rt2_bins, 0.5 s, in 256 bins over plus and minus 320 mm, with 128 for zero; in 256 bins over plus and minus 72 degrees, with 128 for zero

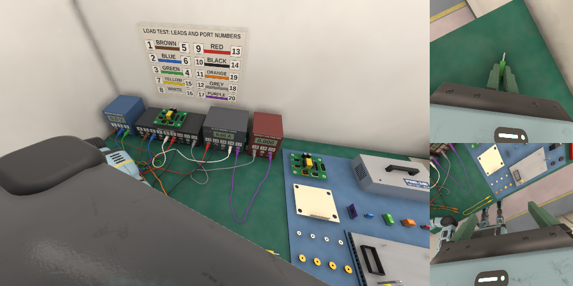R 378 -210 493, 0 0 -100, 0 -100 0, 110. L 151 617 24, -45 24 -86, 46 89 1, 11. Base. Head 28 47. Camera 118 38 616, 60 31 -73, 46 -89 0

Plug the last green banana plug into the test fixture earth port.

0 128 128 128 128 128 128 0 147 130 143 128 128 81 255 128 128 128 128 128
